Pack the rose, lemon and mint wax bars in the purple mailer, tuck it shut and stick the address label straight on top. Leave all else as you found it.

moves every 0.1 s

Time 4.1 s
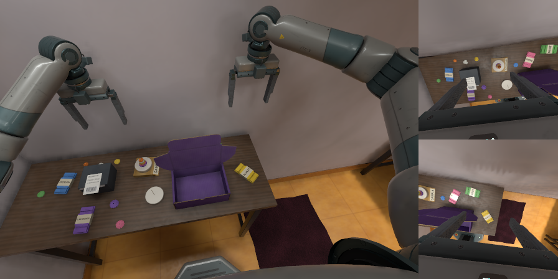C551 R538616388500600500598500519128e608558340 L405626367499600500598501519128e372591293

B511472510
B507481507
B504491503
hold
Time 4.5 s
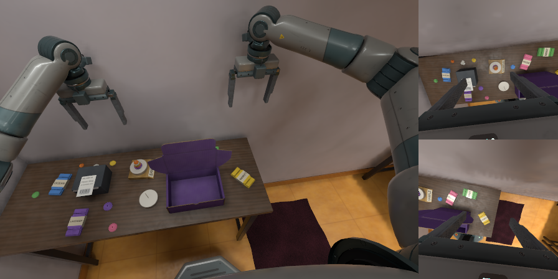C551 R538616388500600500598500519128e609557341 L405626367499600500598501519128e373591294

hold
hold
hold
hold
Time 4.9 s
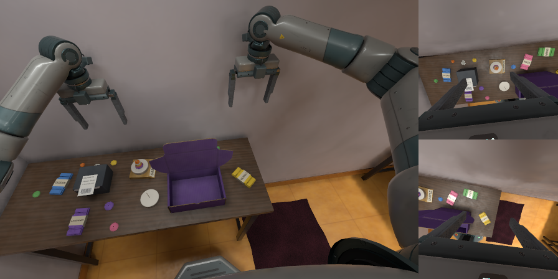C551 R539616388500600500598500519128e610558342 L406626367500600500598500519128e375591295

hold
hold
hold
hold
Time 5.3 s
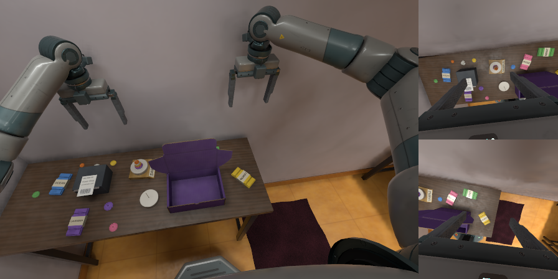C551 R538616388500600500598500519128e610558342 L406626367500600500598500519128e375591295

R493512498500501500500
R487526499500502500500
R477546499500503500500
R469558500501504500500
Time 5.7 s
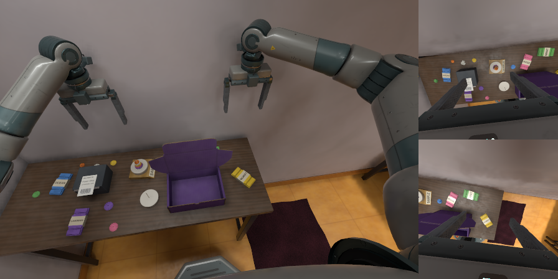C551 R533626388500600499599500516128e607562343 L406626367500600500598500519128e375591295

R464568499500504500500
R462570498500505500497
R462570500501505500500
R462570501501505500500
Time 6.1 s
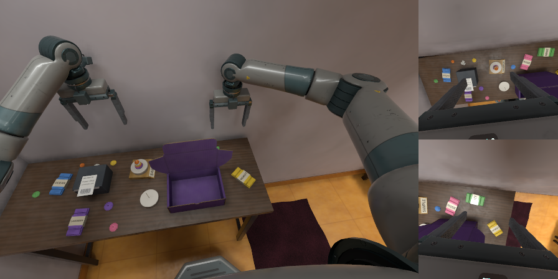C551 R520651388501600499599499511125e595574345 L406626367500600500598500519128e375591295

R463569503501504501500
R463567504501504501500
R467561505501504501500
R470554504501504500500
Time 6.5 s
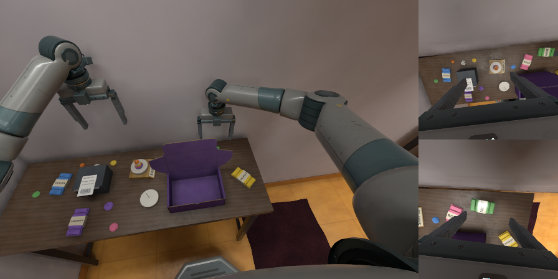C551 R508674389500600499600500506125e580587345 L406626367500600500598500519128e375591295

R477542504502503500500
R482532502502502500500
R490519501
R496508500
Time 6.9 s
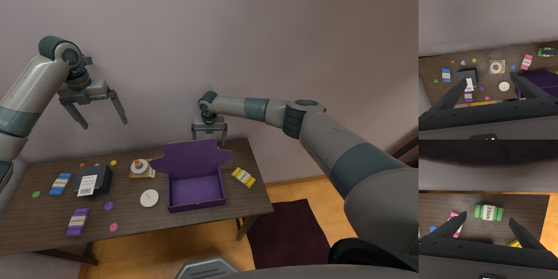C551 R502685390501600500600499503125e570594344 L406626367500600500598500519128e375591295

hold
hold
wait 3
R501498499
hold
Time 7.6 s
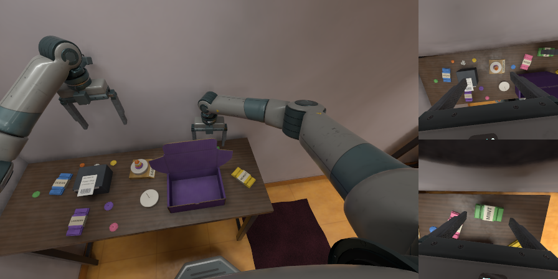C551 R502686391500600500600500503125e570594344 L406626367500600500598500519128e375591295

R502498498
hold
hold
hold
R501511500
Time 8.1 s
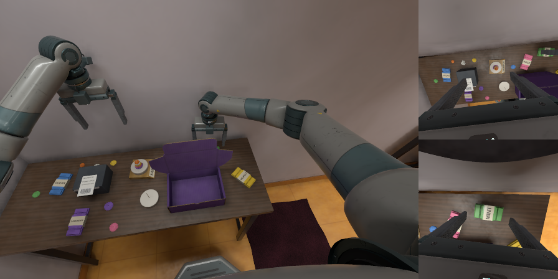C551 R502685390500600500600500503125e570594344 L406626367500600500598500519128e375591295

R501523501499501501500
R501533500
R501533499
R501527499
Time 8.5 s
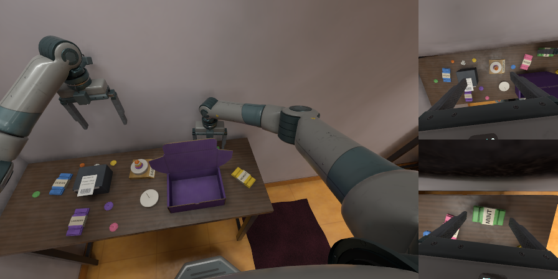C551 R502695391500600499600500502125e567599342 L406626367500600500598500519128e375591295

R501520499
R501511499
R501505499501500500476
hold
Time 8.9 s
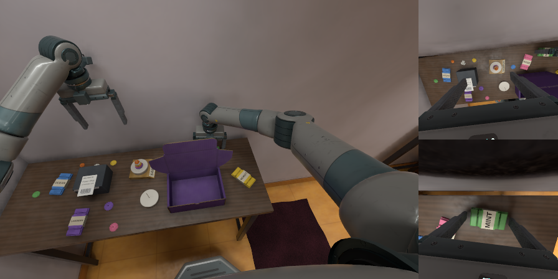C551 R502701391500600499600500502111e564601341 L406626367500600500598500519128e375591295

hold
hold
R501497499
R501486499500500500496
R501473499
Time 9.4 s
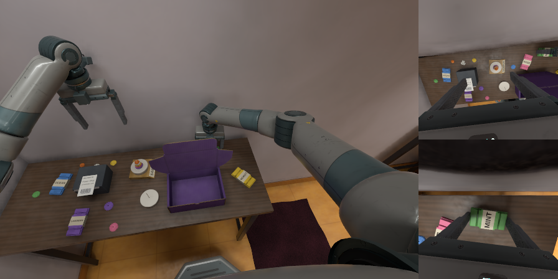C551 R502700391500600500600500502104e565601341 L406626367500600500598500519128e375591295

R502461499500499500500
R503455498
R505451497
R506448495500499500500
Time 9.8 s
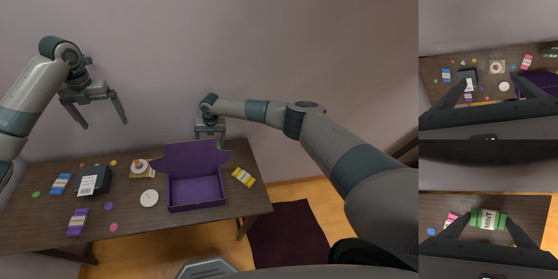C551 R503685391500600500600500503104e571594344 L406626367500600500598500519128e375591295

R510444493499498500500
R513440491
R520435487499498500500
R526432481499498500500
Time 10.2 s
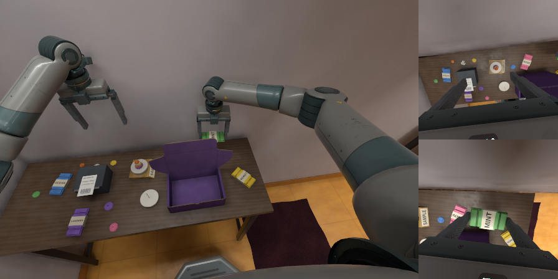C551 R507665388500600500600500505104e581584346 L406626367500600500598500519128e375591294

R534433475499498500500
R540438468499498500500
R545448460499498500500
R549459452499497500500
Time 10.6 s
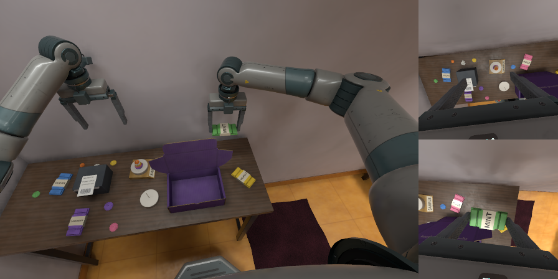C551 R519644378499600501600501508104e599573345 L406626367500600500598500519128e375591295

R548476443
R542493437499498499500
R526514433499498499500
R508530434499497500500
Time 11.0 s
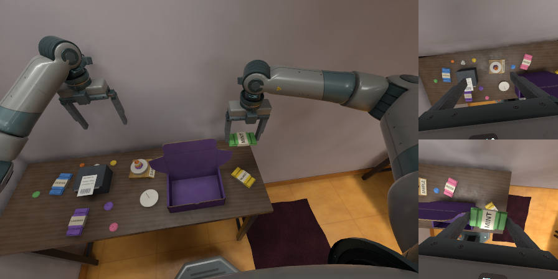C551 R534639359500600501599500511104e616571337 L406626367500600500598500519128e375591295

R485542441
R467547450499498500500
R452547461499498500500
R442545469499497500500
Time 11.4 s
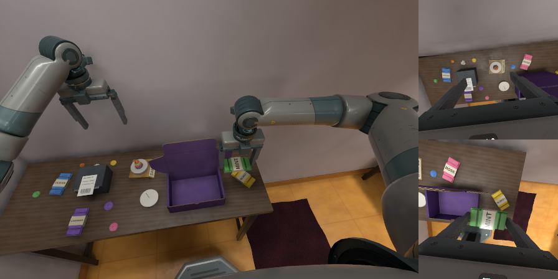C551 R526655341500600500599500513104e610583337 L406626368500600500598500519128e375591295

R436542478
R433540484500498500500
R433537490501498501500
R435534494
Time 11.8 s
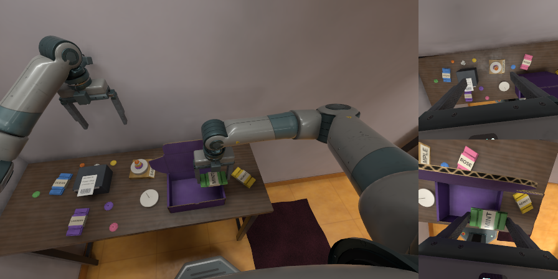C551 R504670334501600499599500516104e588595341 L406626367500600500598500519128e375591295

R447527499
R462520502
R480511503
R492504501
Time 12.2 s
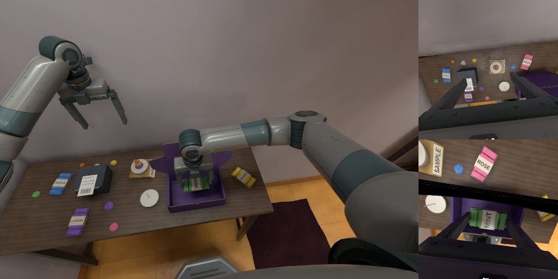C551 R488678334500600500599500517104e573601341 L406626367500600500598500519128e376591295

R499500500
hold
hold
R502510500 L510508496503508499500e494499495
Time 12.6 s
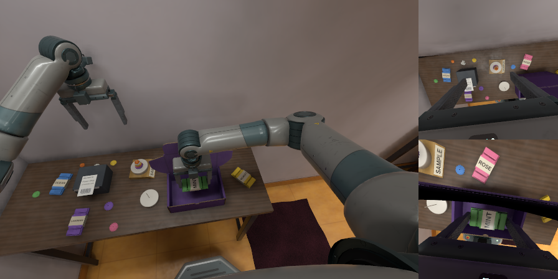C551 R487678334499600500599501517104e572601340 L406626367500600500598500519128e375591295

R502523500500499499500 L520519493506517497500e485497487
R502535499 L533534489510528496500e477495479
R501538499 L541543490513536495500e481504477
R501537499 L546549500514542495500e494514485
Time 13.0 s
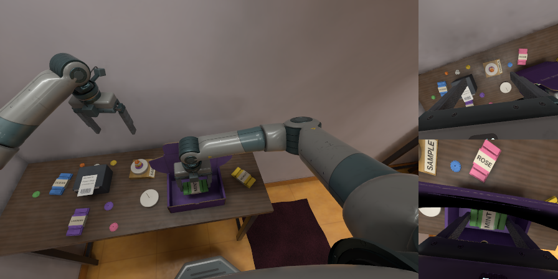C551 R488689334501600499598499518104e571606338 L415636365504599509600497491128e369590289

R501532499 L548549513513544495500e509522496
R501525500 L551547523512545496500e520522508
R501518500 L554544525511545497497
L555542519509545498500
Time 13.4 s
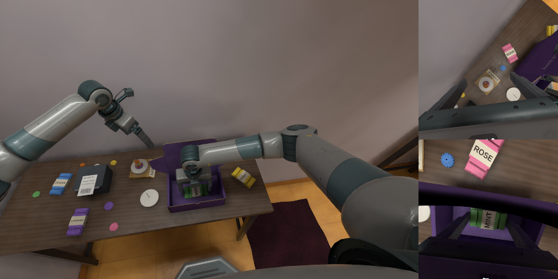C551 R488699335501600500598500517104e570610335 L432653371517597517580497440125e374597289

R501503498500500500511 L555540512507543497500
L553538505505541497500
R501497499 L550537500504540496500
R501486499 L548536497503539495500
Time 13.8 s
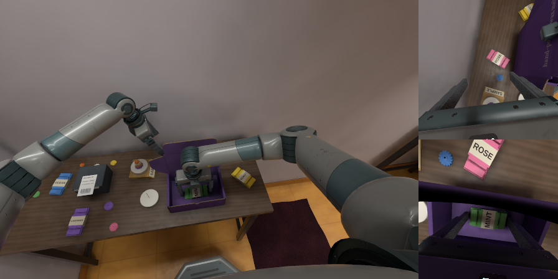C551 R488699334501600500598499518115e570611335 L450667375528595512540500409125e384603295

R502471499501500501500 L546535495502537493500
R509451498501495501500 L544532494501535493500
R520440496502490502490 L540529493501532492500
R537440499502484502500 L534524493501526493500
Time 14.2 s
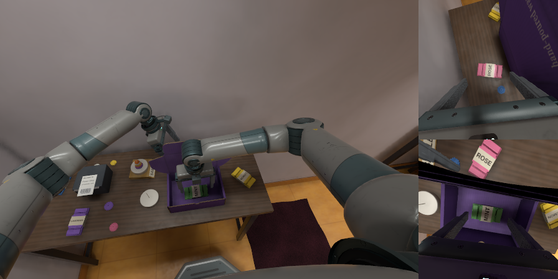C551 R490686334499600501598501522114e575604339 L465679373539592498498499400125e397608301

R553451503503480502473 L527518494500520494500
R565470513503478502500 L517510496500512496500
R571488521503478502487
R571505529503478502500
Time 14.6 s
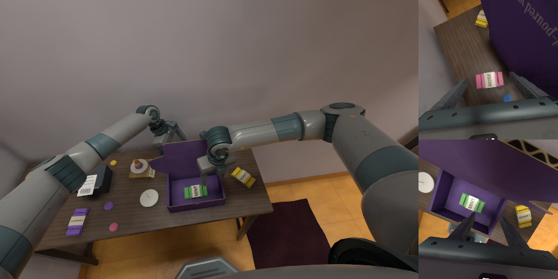C551 R510673338495600504589502546074e596592339 L472684372543590490479499402125e404610304

R569515532504478502500 L500499499501500500500
R566522533505478502500
R562525531505479501500
R550523522504483501500
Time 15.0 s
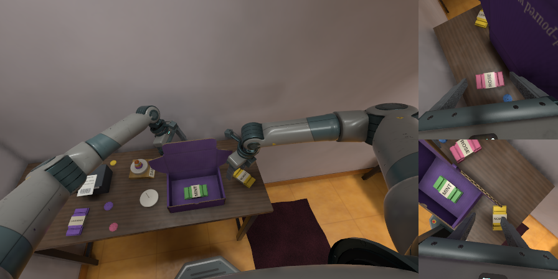C551 R533680350491599507574502567074e618586331 L472684372543590491479500402125e404610304

R537518514503488500500
R521510505502493500500
hold
hold
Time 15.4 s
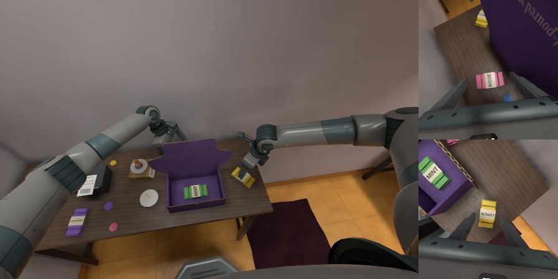C551 R543685354489599509566500575074e625584326 L472684372543590491479500402125e404610304

R499499499
hold
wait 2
R498499499 L499498498
hold
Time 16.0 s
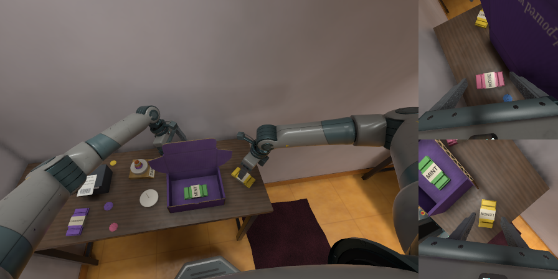C551 R543685354490599509566500575074e625584326 L472684372543590491479500402125e404610304

hold
L499499498
hold
hold
L498511498
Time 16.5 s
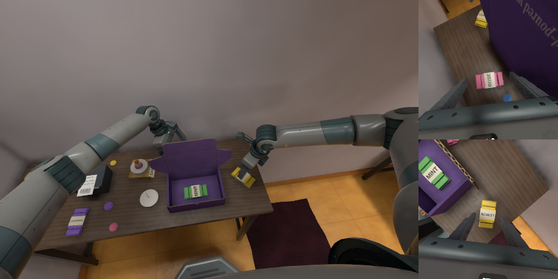C551 R543685354490599509566500575074e625584326 L472684372543590491479500402125e403610303

L498523498500501500500
L498533497
R499499499 L499533498
L499528498
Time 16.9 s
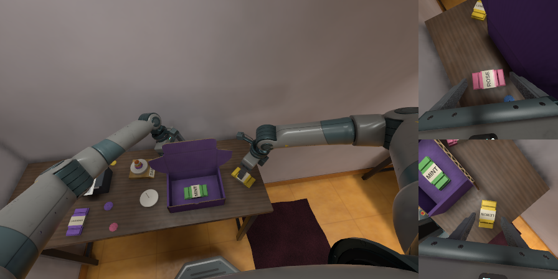C551 R543685354490599509566500575074e625584326 L471695372543590490478500402125e407613303

L499520499
L499510499
L499504499500500500476
hold
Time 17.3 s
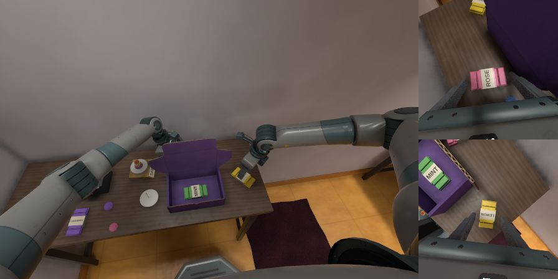C551 R543685354490599509566500575074e625584326 L471699372543590490478500402108e410615303

hold
hold
L499496499500499500500
L499486499500498501496
L499473499500496502500e487489503
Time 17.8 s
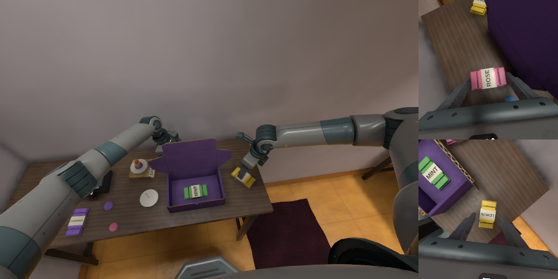C551 R542685354490599509566500575074e625584326 L471697372542590491480500402104e409615302

L497461500499492503500e481484503
L495454500498487504500
L491450501498484505500
L487448501498482505500
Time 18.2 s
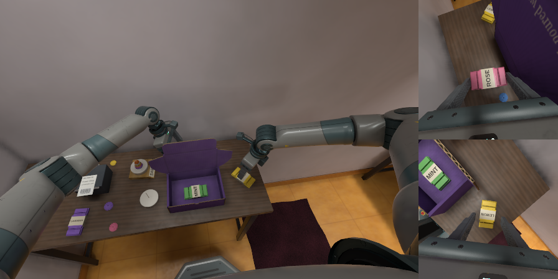C551 R543685354490599509566500575074e625585326 L469682373538592496495498400104e401610302

L482446501498481505500
L476446500498480505500
L470445499498479505500
L464446496498478505500
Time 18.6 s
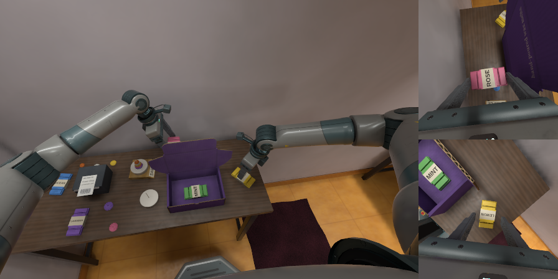C551 R543685354490599509566500575074e625585326 L461663373533595503520496402104e391602301

L457447490499476504500
L451449482499475504500e457476480
L448453470500473504500
L450461457500472504500
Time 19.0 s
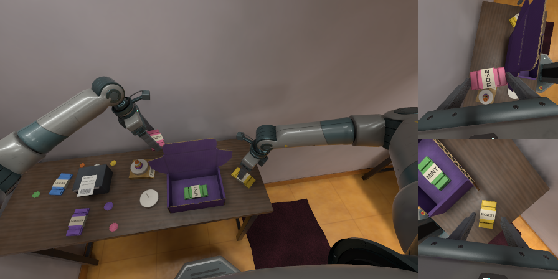C551 R543685354490599509566500575074e625585326 L444646366525596512550498413104e376594294

L462475442501472503500
L477488431501472503500
L499503427501472502500
L517514430502471502500
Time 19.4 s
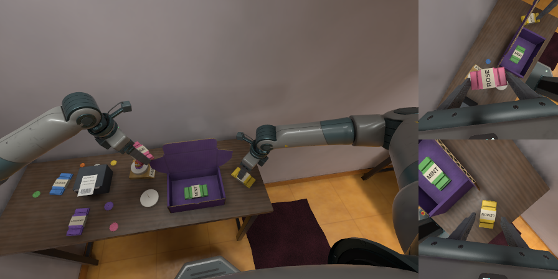C551 R543685354490599509566500575074e625585327 L438642344516596522577502436104e363594279

L536526440502472501500
L548533451503472500500
L557538465504472499500
L562541477505472498500
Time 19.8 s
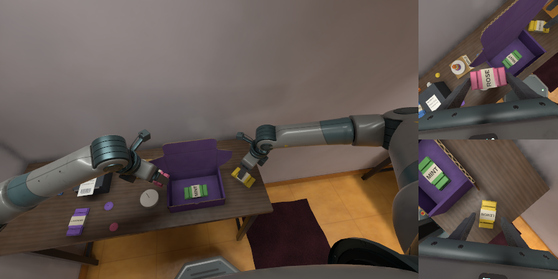C551 R543685354490599509566500575074e625585327 L454654328506595530594505466104e371609277

L564542490506472498500
L564543500507472498500
L561542509508473497500
L557540515508475497500e570539501
